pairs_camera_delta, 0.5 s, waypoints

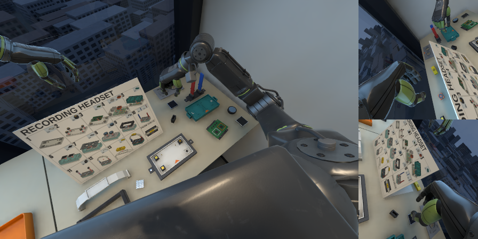R -35 -111 553, 1 53 85, -98 -14 10, 15, tips 15 26 124, 15 68 125, 6 43 74, -10 40 66, -22 39 60. L -383 -130 445, -1 53 85, -64 65 -41, 29, tips 15 -25 124, 21 -69 125, 4 -69 125, -12 -70 122, -28 -72 109. Base. Head -20 58. Camera 622, 0 -53 -85

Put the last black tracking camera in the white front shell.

R: position x=+1 y=+0 z=-1 rotation rx=+0.1 ry=-0.1 rz=+0.0 grip=+1 thumb thumb_x=+0 thumb_y=-1 thumb_z=+0 index index_x=-1 index_y=+0 index_z=+0 middle middle_x=+0 middle_y=+0 middle_z=+0 ring ring_x=+0 ring_y=+0 ring_z=+0 little little_x=+1 little_y=+0 little_z=+0 | L: position x=+1 y=+0 z=-1 rotation rx=+0.1 ry=-0.1 rz=+0.1 grip=+1 thumb thumb_x=+0 thumb_y=+0 thumb_z=+0 index index_x=+0 index_y=-1 index_z=+0 middle middle_x=+0 middle_y=+0 middle_z=+0 ring ring_x=+0 ring_y=+0 ring_z=+0 little little_x=+0 little_y=+0 little_z=+0 | base forward=+91 left=+0 turn_left=-11.5 | head pan=+0.7 tilt=-0.7
